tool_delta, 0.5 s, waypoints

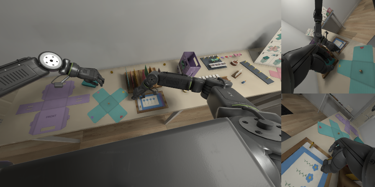R -13 594 295, 2 100 -9, -97 0 -23, 17, tips 14 19 90, 14 60 91, 5 36 62, -8 34 53, -18 32 48. L -226 417 297, 11 98 13, -99 12 -4, 12, tips 13 -27 105, 20 -52 106, 5 -52 106, -8 -34 55, -18 -33 50. Base. Head -12 60. Camera 1421, 0 87 50, 100 0 0

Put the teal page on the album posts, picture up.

R492506469500498501499t500500500i500499500m499500501r500500501l500501501 L500500500500500500499t500500499i500500499m500500500r500500500l500500500 B500500500 E500500
